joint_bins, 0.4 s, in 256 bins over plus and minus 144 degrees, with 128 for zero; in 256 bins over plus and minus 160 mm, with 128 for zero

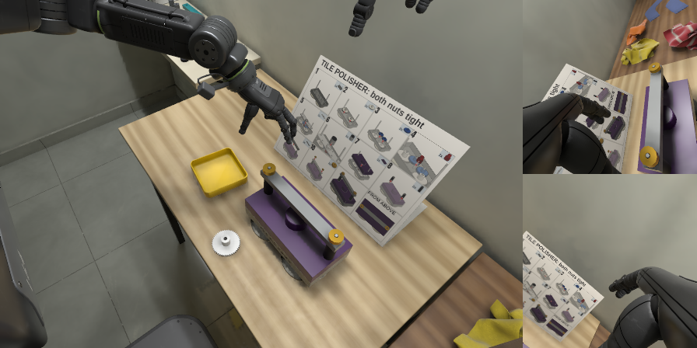R joints 117 29 -97 104 -101 81 -103, 530 -47 566, 0 0 -100, 100 0 0, 81, tips 13 -11 103, 20 89 104, 5 89 105, -8 33 56, -18 32 51. L joints 56 50 -75 104 68 -46 2, 504 125 265, -3 -5 -100, -64 77 -2, 81, tips 13 11 103, 20 -89 104, 5 -90 105, -9 -33 55, -18 -32 51. Torso joints 941. Base. Camera 213 -239 724, 38 49 -79, 80 -60 0

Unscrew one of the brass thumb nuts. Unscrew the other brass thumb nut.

128 128 128 128 128 128 128 255 128 128 128 128 128 128 128 128 128 128 128 128 128 128 128 132 127 122 127 128 130 128 255 128 128 128 128 128 128 128 128 128 128 128 128 128 128 128 127 128 128 128
